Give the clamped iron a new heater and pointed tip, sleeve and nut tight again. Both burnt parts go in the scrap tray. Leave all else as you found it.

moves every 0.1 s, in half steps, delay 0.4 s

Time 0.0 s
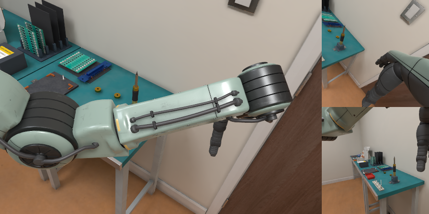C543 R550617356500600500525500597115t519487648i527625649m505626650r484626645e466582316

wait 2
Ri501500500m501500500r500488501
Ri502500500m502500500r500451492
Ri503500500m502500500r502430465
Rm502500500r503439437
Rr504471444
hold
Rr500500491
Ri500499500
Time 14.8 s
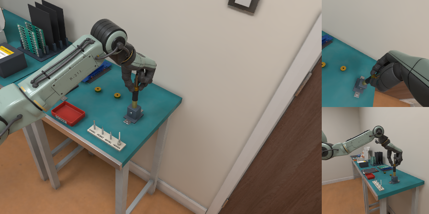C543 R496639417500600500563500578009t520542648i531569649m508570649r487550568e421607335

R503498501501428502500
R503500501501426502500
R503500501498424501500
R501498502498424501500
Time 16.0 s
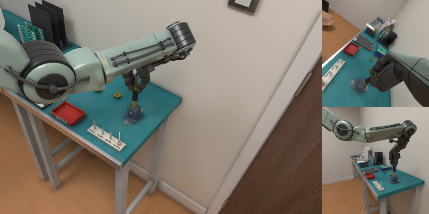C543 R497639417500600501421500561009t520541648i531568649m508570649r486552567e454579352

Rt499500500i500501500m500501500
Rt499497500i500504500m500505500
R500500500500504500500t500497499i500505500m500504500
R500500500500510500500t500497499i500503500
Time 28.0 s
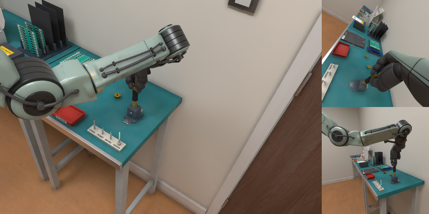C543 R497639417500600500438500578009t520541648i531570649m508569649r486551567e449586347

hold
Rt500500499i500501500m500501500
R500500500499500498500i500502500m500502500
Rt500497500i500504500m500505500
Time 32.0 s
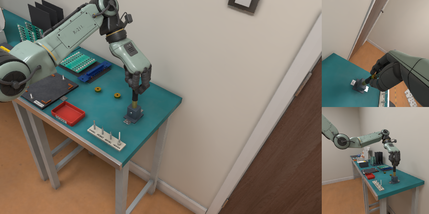C543 R496638418501600500580500440014t519539649i531570651m509574650r487549580e424594360

R497500499500426500500t501517495i498491497m500491497r500500497
R500500500502428499500t500518494i498490497m499491496r500500497
R500500500502430499500t500517494m499490496r500501497
R499500498502434499500r500501497
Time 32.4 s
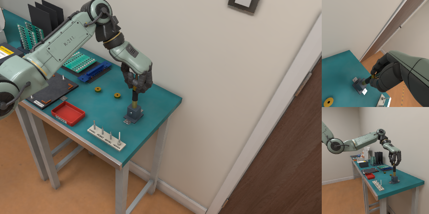C543 R496639418500600500598500480010t520541648i531570649m508571649r487549576e419601350

R499500498501436502500i498492497r500501497
R500500500501436502500
R502500499503436501500r500501498
R502500499503436501500
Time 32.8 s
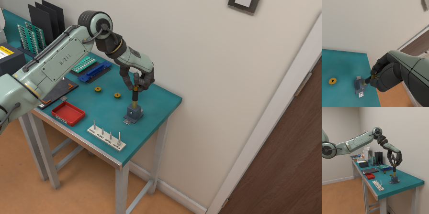C543 R496639418500600499594500535009t521542648i531569649m507570649r487549572e417606339

R502500499500436500500
R502500499500434500500t499517494r499501499
R502500499501432502500
R502500499499430503500
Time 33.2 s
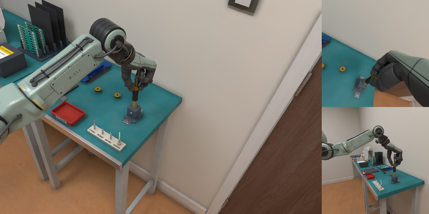C543 R496639417500600500566500575009t521542648i531569649m507570649r487550569e420607335

R502500499498428501500
R503500501500426500500
R501500502501424502500
R503500501499424503500t498518494m500492496
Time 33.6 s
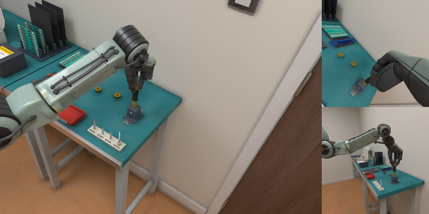C543 R496639417500600500520500598009t521542648i531569649m507570649r486552568e429603336

R501500502498428501500
R501500502498432501500
R501498502498440501500
R501498502498450501500t498512496i499495498m500495497
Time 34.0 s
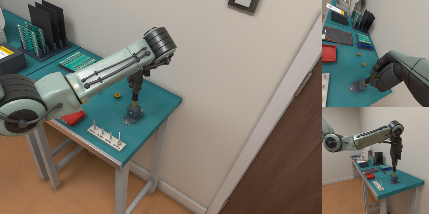C543 R496639417501600501464500593009t521541648i531569649m507569649r486552567e442594342

R499500503498466501500t499503499i500499499m500499499
R499498503498480501500t500499500i500501500m499500500
Rm500501500
Rt500499500
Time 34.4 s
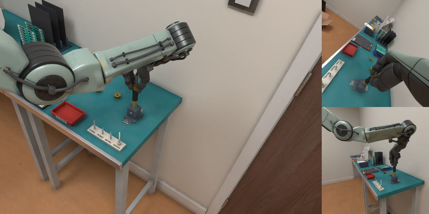C543 R497639417500600501423500564009t521541648i531569649m507570649r486552567e454580351

Ri500501500m500501500
Rt500497500i500504500m500504500
hold
R500500500500508500500t499497499
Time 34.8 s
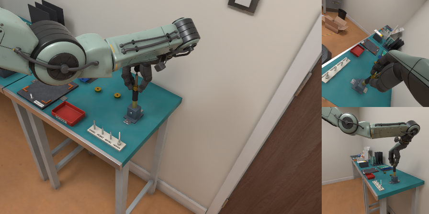C543 R497638417499600501413499549012t521539648i531571649m507570649r486552567e457573356

R499500498500518500500t499499500i500502500m500503500r500498504
R499502498500532500500i500502500m501503500r501497507
R500500500499548498500t499500501m501502501r501497508
R497500499500558500500t499499501i500502501m501501501r500499507
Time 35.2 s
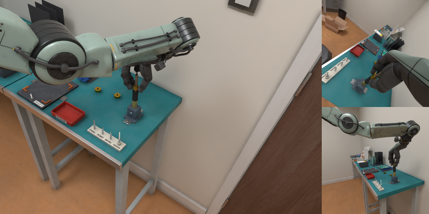C543 R496638418500600500413500549018t521537648i531574649m507574649r486552567e457573356

R497500499500566500500r500500505
R499500498500572500500r500500504
R499502498500574500500
R497502499500576500500
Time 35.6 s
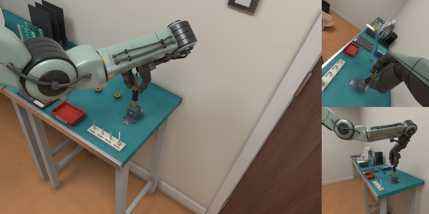C543 R497638417500600500427500569022t520535648i531576649m508577649r487549574e452582350

R498500501500574500500
R498500501501572497500
R498502501501570497500
R498502501500568500500
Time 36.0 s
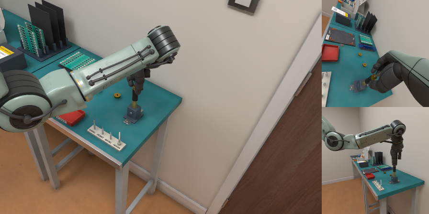C543 R496638417500600499473500596024t520534649i531578650m508577650r487548579e440596341

R499500503500566500500
R499500503499564498500
R498502501497564499500
R498502501497564499500
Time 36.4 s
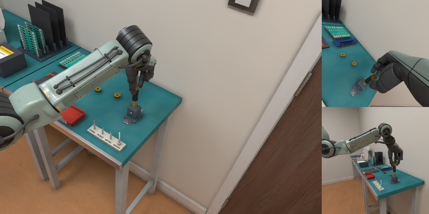C543 R496638417500600500529500596024t520534649i531578650m508577650r487548580e427604335

R499502503498562501500
R499502503498564501500
R501502502497566499500
R501500502497568499500
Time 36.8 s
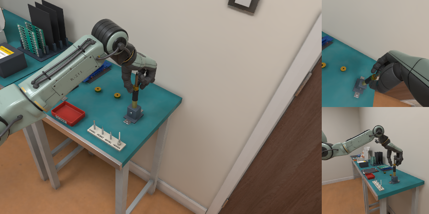C543 R496638417500600501572500570024t520534649i531578650m508577650r487548580e420607335

R499500503498572501500t500503500i500497500m500497500
R499502503498574501500t500506500i500494500m500495500
R499500503498574501500i500493500m500494500
R498500501498572501500t500506500i500493500m500494500
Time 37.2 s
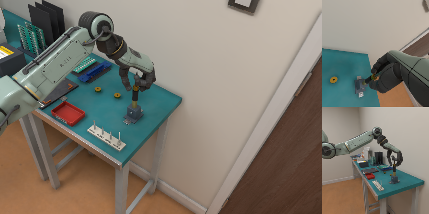C543 R496638417500600501596500527024t520534649i531578650m508577650r487548580e417606340

R500500500498566501500t500505500i500493500m500499500
R500500500498548501500t500505499i499497499m500497499
R498500501498526501500t501512496i498494497m499494497r500500497
R498500501498502501500t503520493i497491496m499489495r500500496
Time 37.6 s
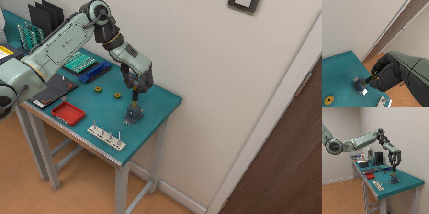C543 R496638418500600501596500471015t520539649i531573650m508574650r487548580e420600351

R499500498498480501500t502514495i498493497m499492496
R499498498499456503500t502515495i498492497m500491496r500500496
R499498498501438502500t501513495m500493496
R499498498502428499500t501515495m500492497r500500497
